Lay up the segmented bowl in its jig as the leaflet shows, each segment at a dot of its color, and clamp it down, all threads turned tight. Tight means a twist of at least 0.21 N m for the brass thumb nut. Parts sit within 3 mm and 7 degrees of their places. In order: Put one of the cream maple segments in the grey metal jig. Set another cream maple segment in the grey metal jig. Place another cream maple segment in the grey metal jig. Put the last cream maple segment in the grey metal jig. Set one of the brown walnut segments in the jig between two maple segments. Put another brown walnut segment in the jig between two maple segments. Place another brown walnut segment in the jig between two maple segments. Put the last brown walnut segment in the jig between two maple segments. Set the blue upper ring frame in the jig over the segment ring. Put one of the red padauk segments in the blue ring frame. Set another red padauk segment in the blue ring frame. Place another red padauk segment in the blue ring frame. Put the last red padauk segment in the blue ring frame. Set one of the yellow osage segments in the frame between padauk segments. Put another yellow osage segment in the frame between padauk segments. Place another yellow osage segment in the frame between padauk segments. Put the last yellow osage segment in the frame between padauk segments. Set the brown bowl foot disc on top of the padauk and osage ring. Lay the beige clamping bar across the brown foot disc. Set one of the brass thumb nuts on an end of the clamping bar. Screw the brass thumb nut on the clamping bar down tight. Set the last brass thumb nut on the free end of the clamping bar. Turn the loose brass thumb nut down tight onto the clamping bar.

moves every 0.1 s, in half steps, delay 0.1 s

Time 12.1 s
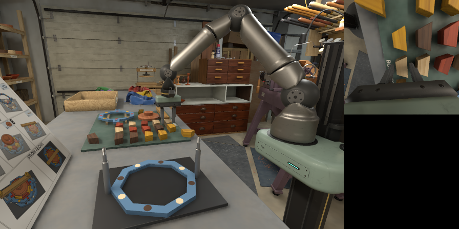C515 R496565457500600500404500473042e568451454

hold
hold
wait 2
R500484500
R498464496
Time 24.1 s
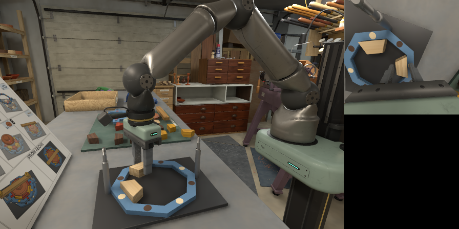C515 R481565357500600500436499577042e546458398

R500492500
R500476500
R496464515500494500500
R489460541500484500500e507486534
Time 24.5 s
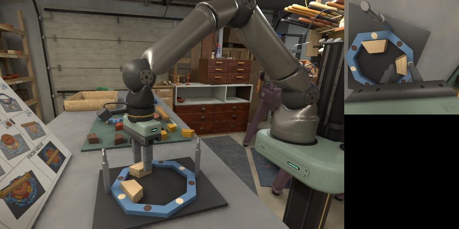C515 R481562357500600500436499577042e547457399

R478464570500476500500e504488551
R471474598500466500500
R468480613500460500500
R466484618500460500500
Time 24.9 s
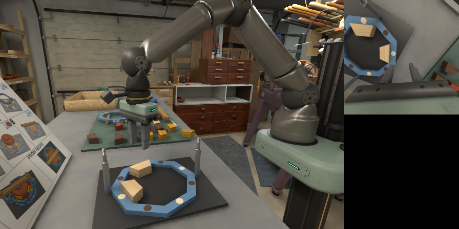C515 R476554375499600500421499561042e549455409

R466488618500460500500
R466492618500458500500
R466492618502458499500
R466494618502458499500
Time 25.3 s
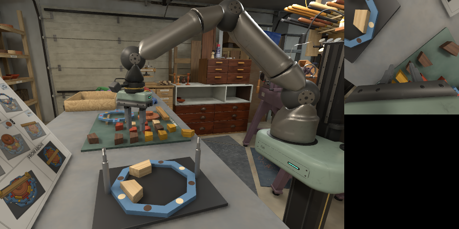C515 R468552402499600500406499533042e549456423

R466498618500458500500
R464502619500458500500
R467504616500460500500
R468510609500460500500
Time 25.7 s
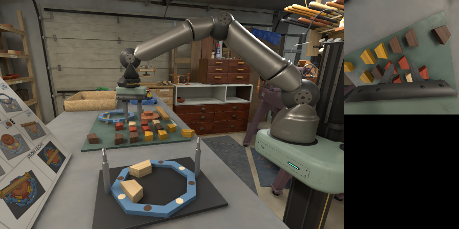C515 R461551428500600500400500502042e546462436

R474514590500468500500
R482520560500480500500e490536534
R490516531501488502500
R496510511
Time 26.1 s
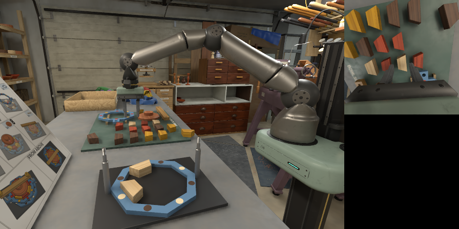C515 R456555446500600500402500481042e543471446

hold
hold
hold
R500510500
R501522502
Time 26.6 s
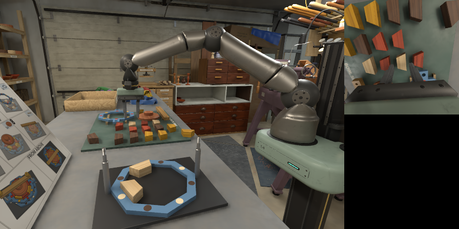C515 R456555446499600500402499480042e543472447

R501532502
R501534502
R500528500
R500520500
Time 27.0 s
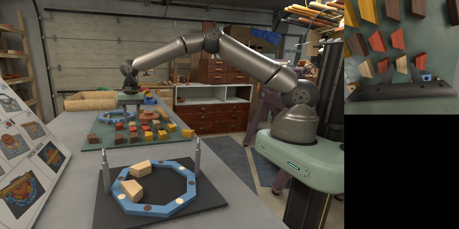C515 R456562447499600500402499480042e542474448

R500514500
R500508500
hold
R500500500500500500476
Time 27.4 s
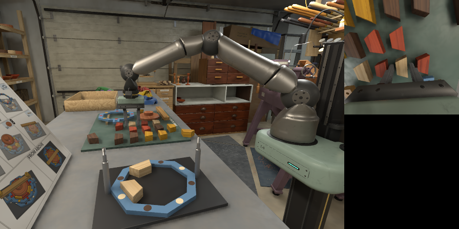C515 R456565447499600500402499480042e541475448

hold
hold
hold
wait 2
R500480500
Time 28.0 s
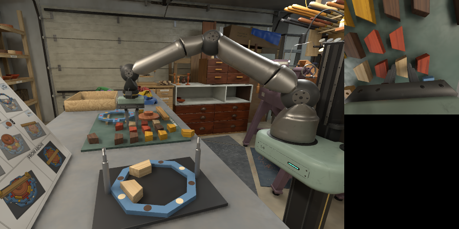C515 R456565447499600500402499480029e541475448

R501460497500506500500
R510444480500528500500
R522438458499552498500
R535446434499572498500
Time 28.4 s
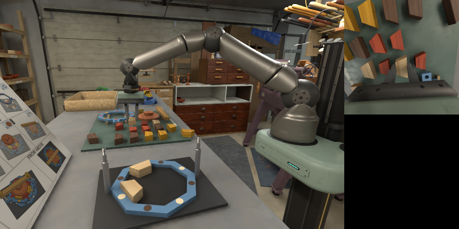C515 R457558445499600500401499489029e543471446

R544464415500586500500
R550480401502592499500
R555490396501592497500
R556498394499592498500
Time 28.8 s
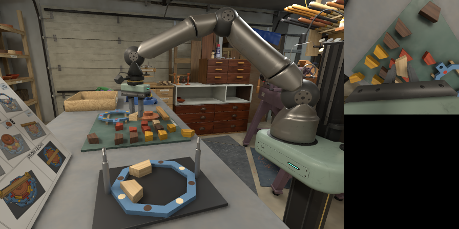C515 R466549427499600500413499549029e550457434

R557504391500592500500
R557508388500588500500
R557510387500586500500e526474439
R557512388500584500500
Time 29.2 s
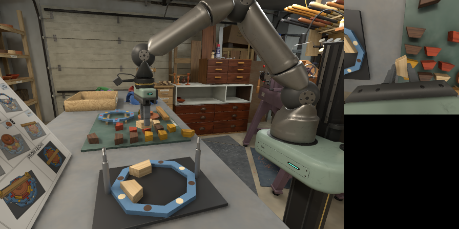C515 R477549406500600501457499590029e557448418

R557514391498584501500
R557516391497584499500
R557518391499582498500
R554522395500578500500
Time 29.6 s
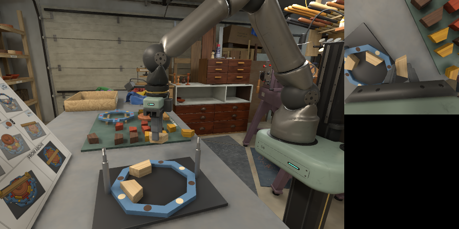C515 R491553378500600500528500596029e562444404

R548522406500572500500
R536522432500554500500
R521522457500534500500
R510514480500516500500
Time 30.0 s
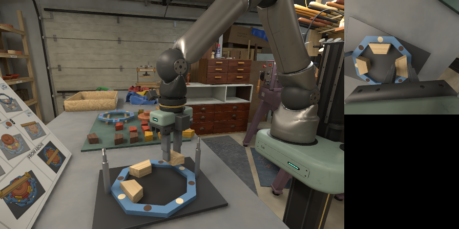C515 R501558358500600500572500569029e565444392

hold
hold
hold
R500506500
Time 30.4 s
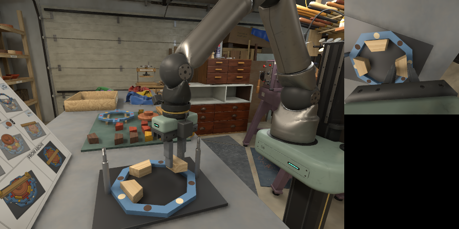C515 R503559355500600500577500564029e565445390

R498512501
R499516503500502500500
R501516502
R500516500
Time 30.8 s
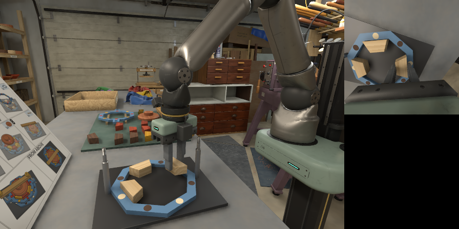C515 R503562355500600500577499564029e564446389

R500514500
R500510500
hold
R500502500
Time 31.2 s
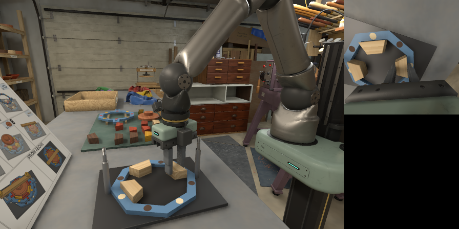C515 R503565355500600500577500564029e563447389

hold
hold
R500500500500500500513
hold
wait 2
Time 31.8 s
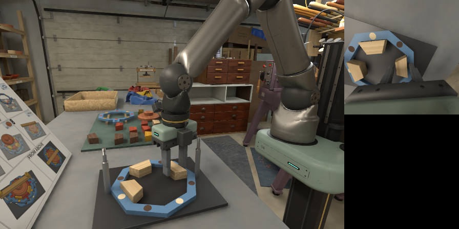C515 R503565355500600500577500563042e563447389

R500492500
R500476500
R497466512
R492464535500504500500
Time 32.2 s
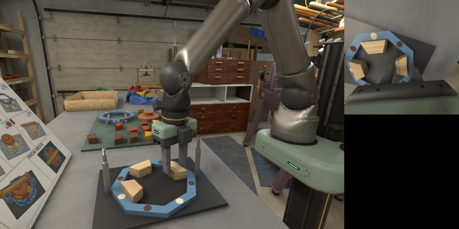C515 R503562355500600500577500563042e564446389

R486468564500508500500
R481474591500512500500
R478478608500514500500
R477484615500516500500
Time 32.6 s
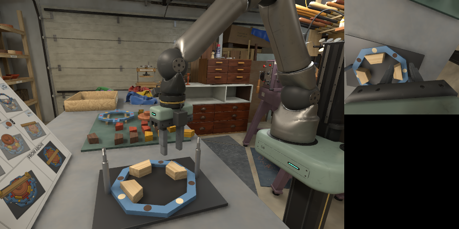C515 R500555369500600500581500559042e567442396

R477488615500516500500
R476490616500514500500e494498547
R476492616500514500500
R476494616502516499500
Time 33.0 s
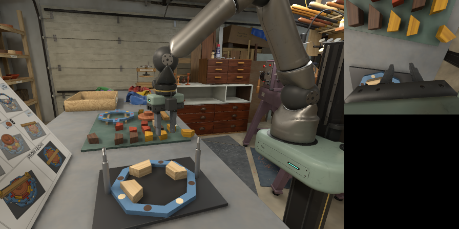C515 R495552394500600500587500549042e567441406

R476496613502516499500
R476496616500516500500
R476500618500516500500
R477502615500514500500
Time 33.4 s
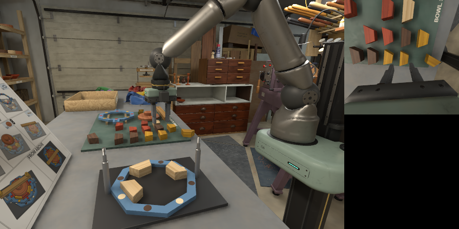C515 R489551420500600500592500538042e564442414

R477506611500514500500
R477508606500514500500
R482514584501512502500
R489520556501508502500
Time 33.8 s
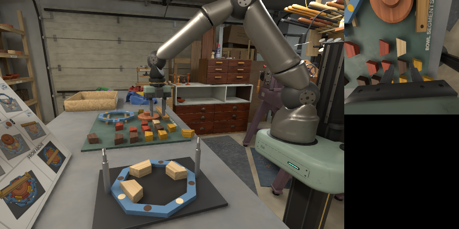C515 R485552442501600500596499529042e559447423

R494516529
R496508511
hold
hold
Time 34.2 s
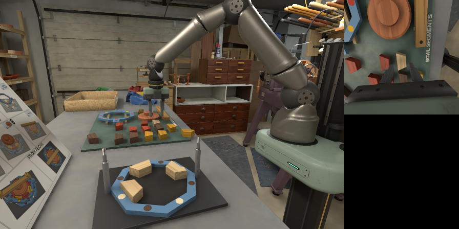C515 R483555453500600500597500524042e556450427

R500512500
R500522500
R501530502
R501534502
